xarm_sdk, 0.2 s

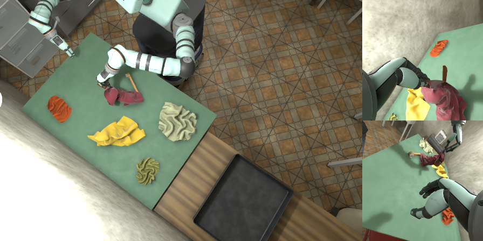R 595 -215 103, 0 0 -100, 23 97 0, 40, tips 13 13 105, 18 66 105, 3 66 105. L 636 99 174, 10 -3 -99, -94 34 -11, 0, tips 10 -37 104, 18 -37 104, 4 -37 105. Base. Camera 797 667 1245, -20 -15 -97, -57 82 -1
right.set_servo_cartesian([595.2, -214.6, 103.5, 180.0, 0.2, 166.8])
right.set_gripper_position(425)
right.move_thumb(12.7, 12.6, 104.5)
right.move_index(17.7, 65.5, 105.4)
right.move_middle(3.3, 65.6, 105.4)
left.set_servo_cartesian([635.7, 98.8, 173.6, -173.9, 0.1, -109.8])
left.set_gripper_position(0)
left.move_thumb(10.0, -37.3, 103.8)
left.move_index(17.9, -36.6, 103.6)
left.move_middle(3.5, -37.2, 105.2)
base.move(0.0, 0.0, 0.0)

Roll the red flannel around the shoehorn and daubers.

right.set_servo_cartesian([595.2, -214.6, 103.5, 179.9, 0.2, 166.8])
right.move_thumb(12.6, 12.7, 104.5)
right.move_index(18.2, 65.7, 105.1)
right.move_middle(3.2, 66.4, 105.0)
left.set_servo_cartesian([635.2, 86.5, 159.0, -175.0, 0.3, -110.3])
left.move_thumb(17.9, -69.6, 83.9)
left.move_index(13.8, -16.8, 90.7)
left.move_middle(4.7, -26.9, 98.5)
